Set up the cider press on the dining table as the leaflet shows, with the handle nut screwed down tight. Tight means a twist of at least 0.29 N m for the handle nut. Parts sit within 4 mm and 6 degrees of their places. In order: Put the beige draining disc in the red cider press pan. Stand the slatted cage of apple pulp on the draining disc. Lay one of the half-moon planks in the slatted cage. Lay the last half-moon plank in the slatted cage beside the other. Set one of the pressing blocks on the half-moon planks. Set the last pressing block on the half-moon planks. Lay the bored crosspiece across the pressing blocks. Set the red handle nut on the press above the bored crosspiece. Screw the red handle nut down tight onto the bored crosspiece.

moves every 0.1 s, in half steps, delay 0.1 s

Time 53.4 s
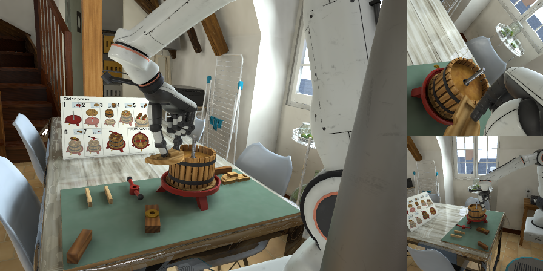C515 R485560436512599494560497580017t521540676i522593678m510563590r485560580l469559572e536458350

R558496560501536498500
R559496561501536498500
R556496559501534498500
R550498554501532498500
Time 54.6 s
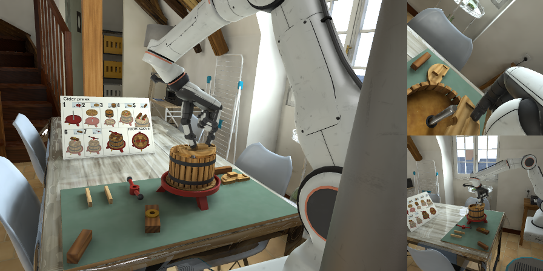C515 R503560458510599489589496546017t521540676i522593678m510563590r485560580l469559572e530465367

hold
R499498506
R491500520502500501500
R492506523
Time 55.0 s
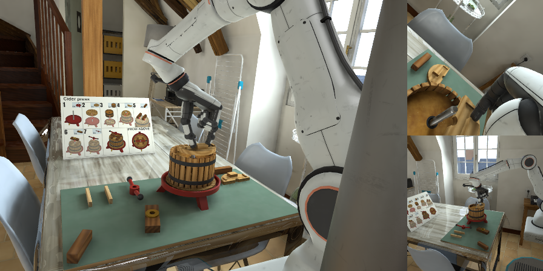C515 R502561461509599490589496546017t521540676i522593678m510563590r485560580l469559572e530466368

R496512516
R499520506
R500532500
R501536498
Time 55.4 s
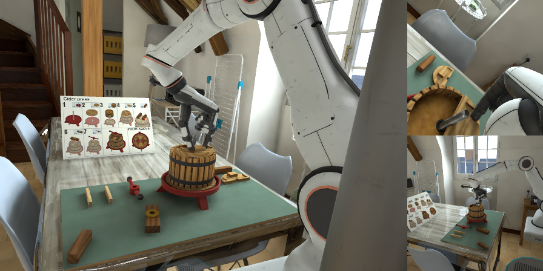C515 R501566462509599490589496546017t521540676i522593678m510563590r485560580l469559572e528468371

R503528499
R503516499
hold
R502500497
